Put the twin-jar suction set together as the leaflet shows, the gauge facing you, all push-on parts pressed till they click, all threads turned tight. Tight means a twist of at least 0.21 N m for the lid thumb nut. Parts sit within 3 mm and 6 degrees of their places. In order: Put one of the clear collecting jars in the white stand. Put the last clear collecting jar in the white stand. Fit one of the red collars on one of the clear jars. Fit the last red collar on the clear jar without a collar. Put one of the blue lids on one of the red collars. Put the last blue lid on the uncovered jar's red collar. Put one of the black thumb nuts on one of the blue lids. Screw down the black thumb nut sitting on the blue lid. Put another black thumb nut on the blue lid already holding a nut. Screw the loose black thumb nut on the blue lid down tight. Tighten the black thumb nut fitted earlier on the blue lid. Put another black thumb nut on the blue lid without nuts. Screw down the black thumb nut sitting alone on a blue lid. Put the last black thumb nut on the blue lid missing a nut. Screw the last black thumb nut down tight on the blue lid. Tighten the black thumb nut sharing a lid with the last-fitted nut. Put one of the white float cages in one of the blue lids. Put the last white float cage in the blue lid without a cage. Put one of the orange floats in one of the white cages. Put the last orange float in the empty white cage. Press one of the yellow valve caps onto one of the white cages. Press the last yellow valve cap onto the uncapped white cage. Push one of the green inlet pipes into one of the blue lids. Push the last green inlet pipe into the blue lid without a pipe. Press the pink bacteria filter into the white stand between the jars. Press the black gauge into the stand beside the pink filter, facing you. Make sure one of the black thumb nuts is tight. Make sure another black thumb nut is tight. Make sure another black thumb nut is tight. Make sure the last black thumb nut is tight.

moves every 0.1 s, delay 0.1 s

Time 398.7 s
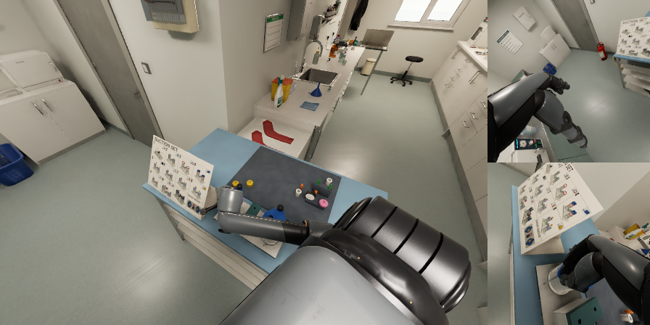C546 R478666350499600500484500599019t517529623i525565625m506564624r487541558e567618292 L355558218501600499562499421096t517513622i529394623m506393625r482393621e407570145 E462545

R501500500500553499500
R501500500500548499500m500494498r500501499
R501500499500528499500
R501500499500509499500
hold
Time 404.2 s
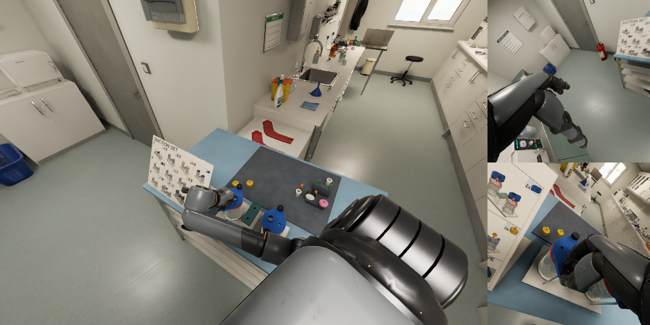C546 R478666350499600500564500577019t517528623i525564625m506564624r487542556e540626285 L355558218501600499562499421096t517513622i529394623m506393625r482393621e407570144 E462545

R501499499500490499500t499500500i500501500m500501500r500499500
R501500500500471500500t499499500i500501500m500501500
R501500499499455500500t499498500i500502500m500502500e551492510
R501500499499448500500t500498500i500502500m500503500
R501500499500447500500t500496500i501505500m500505500r500499502
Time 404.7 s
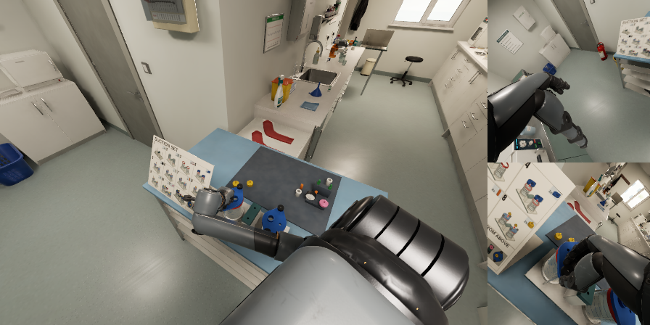C546 R478666350501600500529500596023t517526624i525566625m506566625r487542556e553624288 L355559218501600499562499421096t517513622i529394623m506393625r482393621e407570145 E462545

R501500499500447501500r500499505e553471522
R500500499499446501500t500498500r500498506
R500500500499446501500r500499506
R500499500499447501500r500500505
R500499500499449501500r500501504
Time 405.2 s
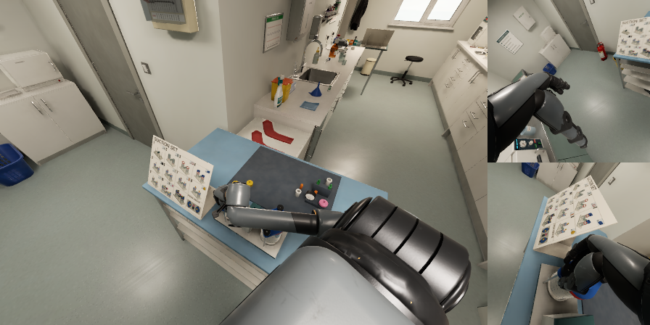C546 R478666349501600500435501576031t517523624i526571625m506571625r487540562e578608301 L355558218501600499562499421096t517513622i529394623m506393625r482393621e407570145 E462545

R500499501499452501500
R501498502499457501500
R502498503499461500500
R502499503499462500500
R500498502499461500500
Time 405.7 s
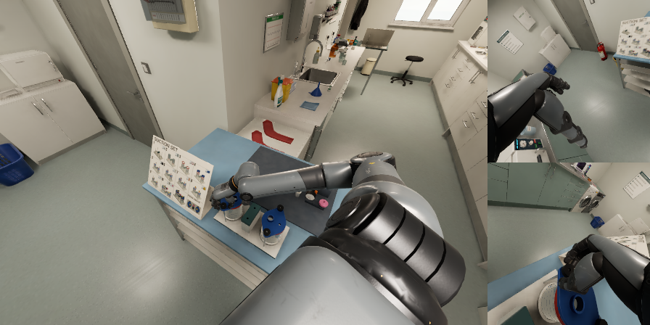C546 R479667349501600500400501500032t517523624i526571625m506571625r487541566e579581324 L355558218500600499562499421096t517513622i529394623m506393625r482393621e407570144 E462545

R499498500499460500500
R499498499499470501500
R499498499499486501500
hold
R500499500
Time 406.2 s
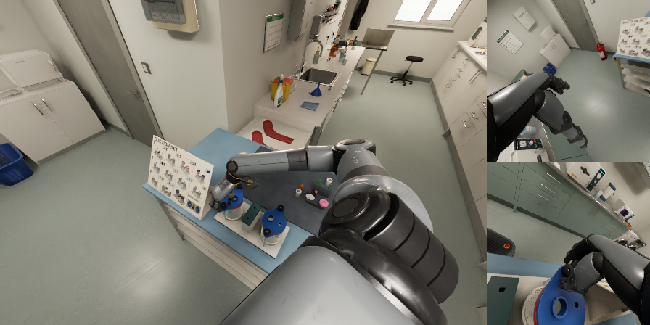C546 R479666349500600500415500447032t517523624i526571625m506571625r487541566e570579331 L355558218501600499562499421096t517513622i529394623m506393625r482393621e407570144 E462545

hold
hold
Rt500504500i500495500m500496500
R499500501499501500500t500506500i499494500m500495500
R499500500499502500500i499494500m500495500
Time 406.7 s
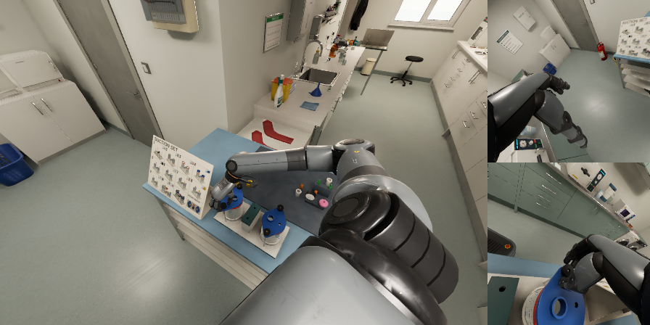C546 R479666349500600500415500447028t517524624i525568625m506569625r487541566e569579331 L355558218501600499562499421096t517513622i529394623m506393625r482393621e407570144 E462545

R500500500500506500500t500505500i499493500m500495500
R501500500501519499500t500500499i500499500m500495500
R501501500501532499500i500499499m500497499
R501501500500538500500t501507498i499494498e523503485
R501501500500537501500t501514497i499491497m500495497r500500497e522517478
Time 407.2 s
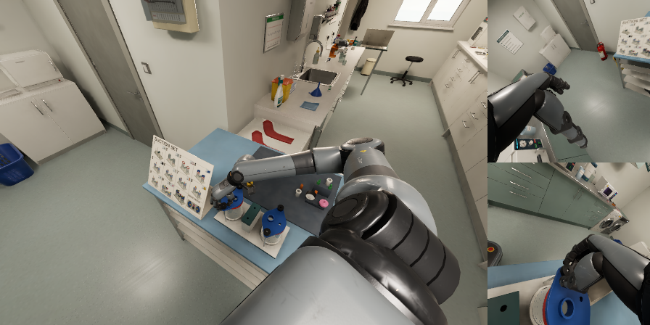C546 R478666350502600500402502479022t516526623i525565625m506564625r487541566e574577330 L355558218501600499562499421096t517513622i529394623m506393625r482393621e407570145 E462545

R500500499500536501500t502518496i499489497m500493497e520531470
R499500499501539501500r500500497e515548458
R499500499501545500500r500500497
R500500500501550500500r500500497
R500501500501552500500m500492497
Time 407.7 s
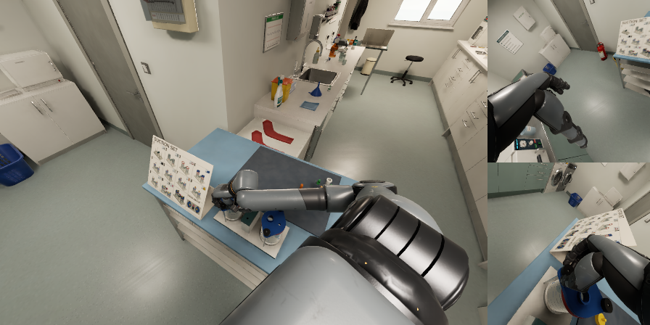C546 R478666349501600498415501552019t515529623i525563625m506565624r487541562e581596311 L355558218501600499562499421096t517513622i529394623m506393625r482393621e406570144 E462545

R500500501501553499500t504516496r500500497
R500500501501554499500
R500501501501554499500
R500500501501554499500r500501498e447525479
R501500501501553499500
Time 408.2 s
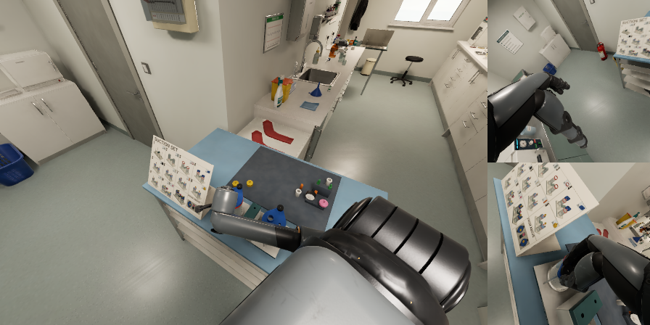C546 R478666350500600499497501600019t517528624i525563625m506564624r487541559e564621289 L355558218501600499562499421096t517513622i529394623m506393625r482393621e407570145 E462545

R501500500501554499500e442512491
R500500500500545499500t502517495r500501499e452505499
R500500499500524498500
hold
R501500499500501499500
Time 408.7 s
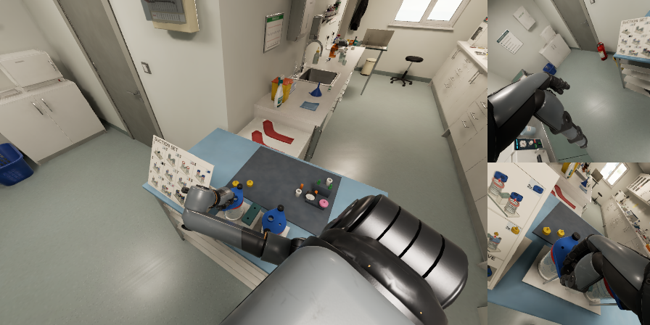C546 R478666350500600500563500578019t516529623i525563625m506564624r486543557e540626285 L355558218501600499562499421096t517513622i529394623m506393625r482393621e407570144 E462545

hold
R501500499500500500500t502510498i500494499m500495499
R501500499500498500500t500502500i500499500m500499500
R502500500500489500500t500499500i500501500m500501500
R501500500500469500500t500499500m500501500
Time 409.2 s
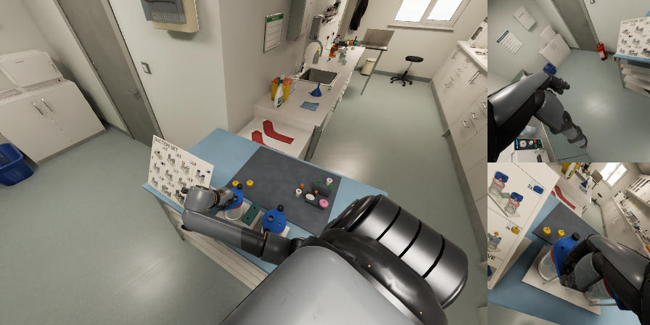C546 R478666350500600500561500580021t516528624i525564625m506565625r486543557e540626285 L355558218501600499562499421096t517513622i529394623m506393625r482393621e407570144 E462545

R501500499500454500500t500499499i500502499m500502499e553491510
R502500499500448500500t499498500i500502500m500503500
R501500499499446501500t500495500i501506500m500505500r500499503
R500500499499446501500t500496500r500498506e553471522
R500500500500447501500t501498500i500503500r500498507
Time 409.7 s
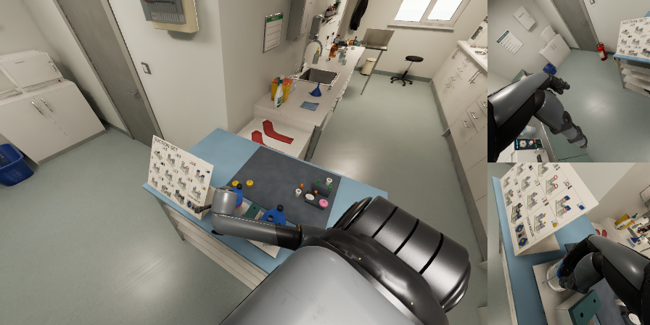C546 R478666350501600500477500597029t516523624i526569625m506569625r487542558e564620291 L355558218501600499562499421096t517513622i529394623m506393625r482393621e406570145 E462545

R500499500500448501500r500499506
R500499499499448501500r500500504e528449544
R500499500499449501500
R501498502499452501500r500500502
R501498502499458501500
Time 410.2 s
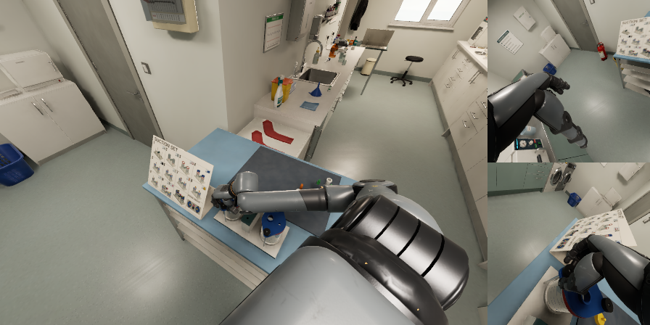C546 R478667349501600500407501536032t517522624i526571625m506571625r487541566e582596312 L355558218501600499562499421096t517513622i529394623m506393625r482393621e407570145 E462545

R502498503500462500500
R502499503500464500500e481473526
R500498502499463500500
R499498499499461500500
R499497499499469500500
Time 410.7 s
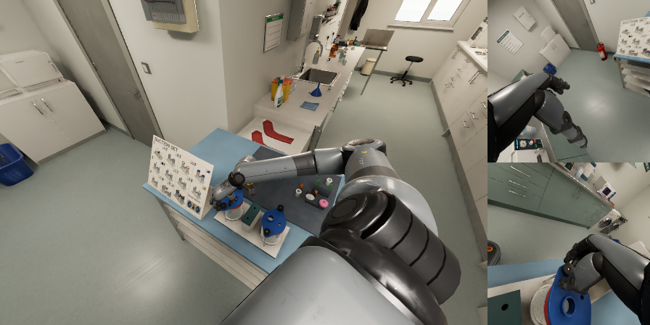C546 R479667350501600501406501466032t517522624i526571625m506571625r487540567e574578329 L355558218501600499562499421096t517513622i529394623m506393625r482393621e407570145 E462545

R499498500499485500500
R499499500499495500500
hold
hold
R500500500500501500500t500505500i499493500m500495500
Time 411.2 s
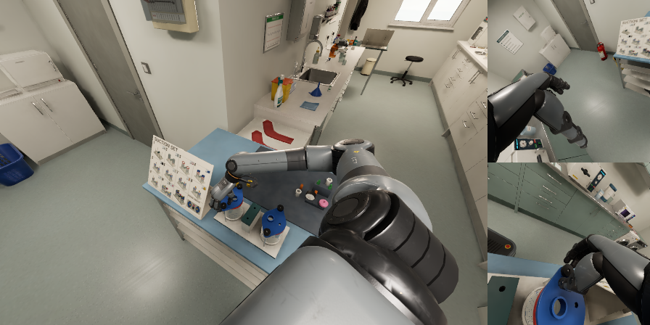C546 R479666349500600500416500446032t517522624i526571625m506571625r487540567e569579331 L355558218501600499562499421096t517513622i529394623m506393625r482393621e407570145 E462545

hold
R500500500500502500500t500505500i499493500m500495500
R500500500500506500500t500504500i500498499m500494500
R501500501500520500500t500499500m500494500
R501500501500533500500t500501499i500496499m500499499
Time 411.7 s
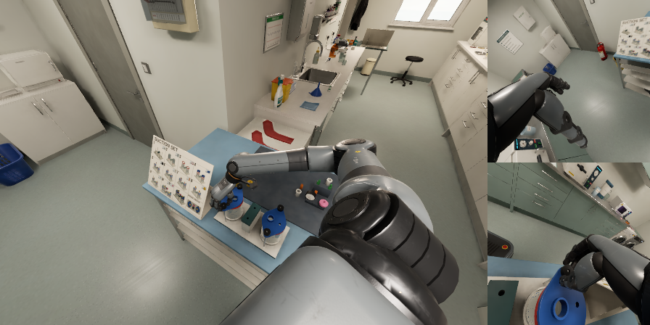C546 R479666349500600500411500454022t517527624i525566625m506565625r487540567e570579331 L355558218501600499562499421096t517513622i529394623m506393625r482393621e407570144 E462545

R501501500500537500500t501507498i499492499m500498498r500500499e521499488
R501500499500536501500t501513497i499490498m500495497r500500497
R500500499500535501500t502516496i499489497m500492497
R499501499500537501500r500500497e516539466
R499500499501544500500r500500497
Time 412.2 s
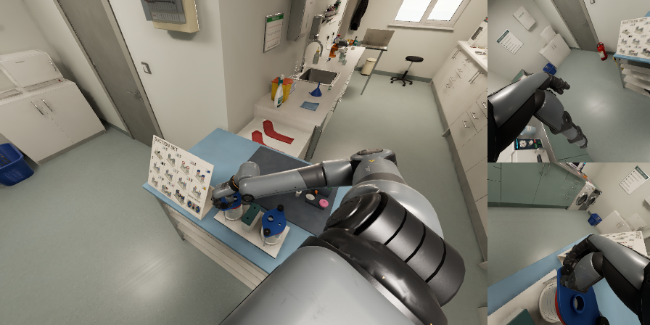C546 R478666349501600499402501519019t516528623i525564625m506564624r487540564e580581324 L355558218501600499562499421096t517513622i529394623m506393625r482393621e407570144 E462545

R499500499501550500500r500500497
R500500500501552500500r500500497
R500500500501553500500r500500497
R500500500501554500500e463543465
R500500500501554499500t504516496m500494498r500501497
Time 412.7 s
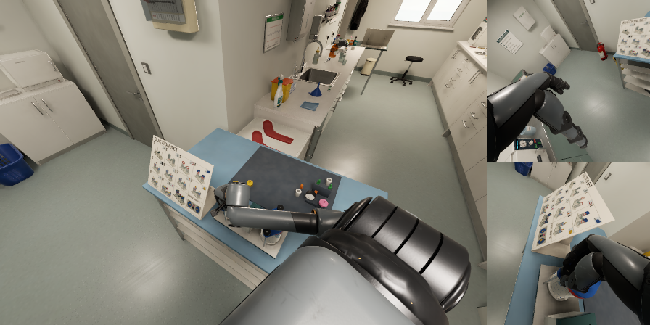C546 R478666350499600499457501590019t516528623i525564625m506564624r487540560e576610300 L355558218501600499562499421096t517513622i529394623m506393625r482393621e407570145 E462545

R500500500501553499500
R500500501500553499500e443523483
R500500501500553499500r500501499
R500500500500547499500
R500500500500527499500
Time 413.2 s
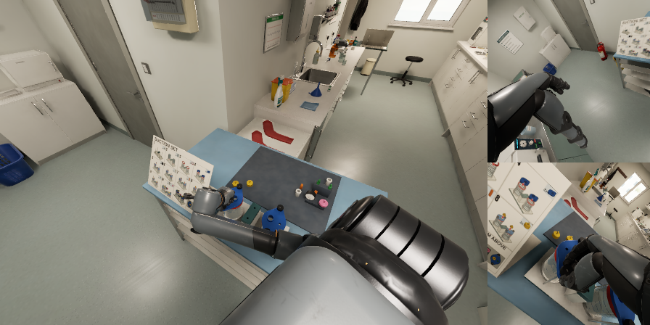C546 R478666350499600500551501586019t517528624i525564625m506563624r487542557e549625288 L355558218500600499562499421096t517513622i529394623m506393625r482393621e407570145 E462545

R500500500500509499500
hold
hold
R500500499500498500500t502510497i499493498m500497498
R500500499500493499500t500503500i500498500m500499500
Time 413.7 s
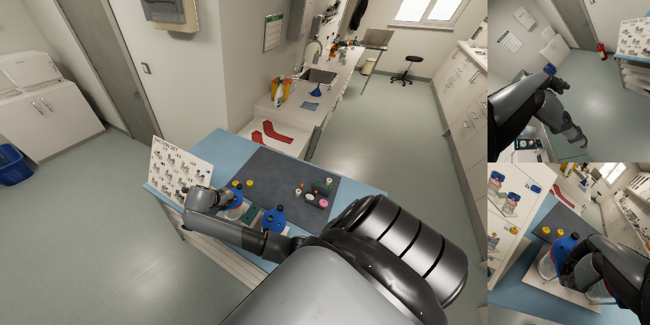C546 R478666350500600500563500577019t517528624i525564625m506563624r487542557e540625287 L355558218501600499562499421096t517513622i529394623m506393625r482393621e407570145 E462545

R500500500500476499500t500499500i500501500m500501500e528496507
R500500500500457500500t499498500i500501500m500502500
R500500499500449500500t500498500i500502500m500502500
R501500499500447500500t500498500i500502500m500503500e557478517
R500500499499447501500t500495500i501506499m500506500r500499502
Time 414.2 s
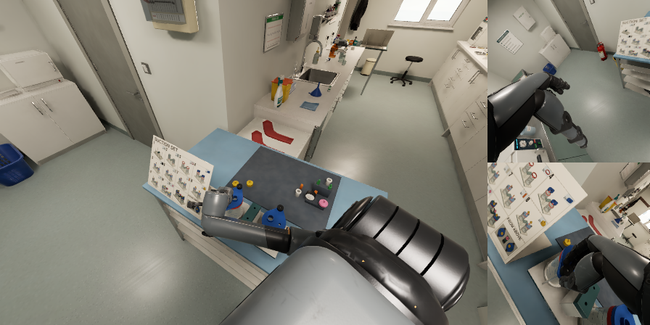C546 R478666350501600500504499600024t516525624i525567626m506566625r487542557e558622290 L355558218501600499562499421096t517513622i529394623m506393625r482393621e407570145 E462545

R500500499499447501500t500497500i500505499r500499505
R500499500499447501500r500498506e540458533
R500499501499447500500i500501500m500501500r500499506
R501499501499449501500i500499500r500499505
R501499502499452501500i500499500
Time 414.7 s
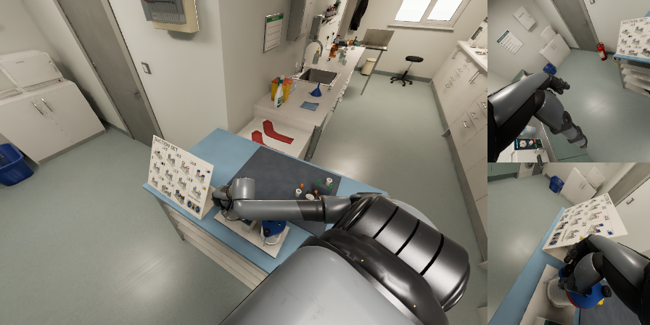C546 R478666349502600500418501557033t516522624i526572625m506571625r487540564e580602307 L355558218501600499562499421096t517513622i529394623m506393625r482393621e407570145 E462545

R501498503499457501500r500500502
R501498504500462501500
R501498504500465500500
R501498502499465499500
R500498501499463500500
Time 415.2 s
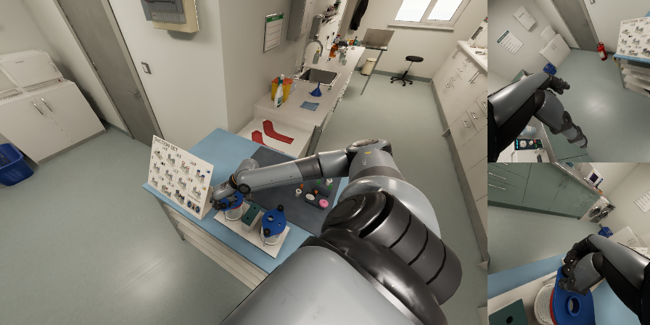C546 R479666349501600501401501485032t516522624i526571625m506571625r487540566e577577327 L355558218501600499562499421096t517513622i529394623m506393625r482393621e407570144 E462545

R499498500499465500500
R498498499499478500500
R498499499499491500500
R499499500499498500500
hold
